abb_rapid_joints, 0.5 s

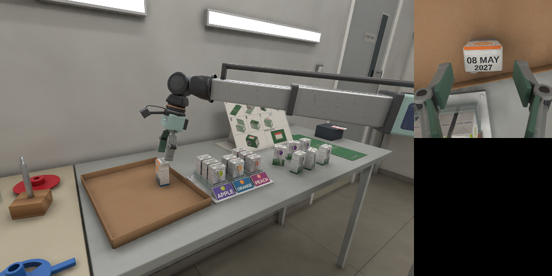R joints 50 93 198 198 11 -83 -46, 659 -658 113, 26 -2 -97, -7 -100 0, 68. Torso joints 641. Base. Camera 906 -25 386, -52 -80 -31, -84 53 3
MoveAbsJ [49.9,93.5,197.8,198.0,10.7,-83.0,-46.1], vmax, fine, tool0;
g_MoveTo 67.8;
Set_torso [641.0];
Set_base [0.0,0.0,0.0];

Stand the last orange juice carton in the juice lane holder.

MoveAbsJ [49.3,90.3,201.4,201.6,10.7,-79.7,-46.1], vmax, fine, tool0;
Set_base [0.1,0.0,0.0];
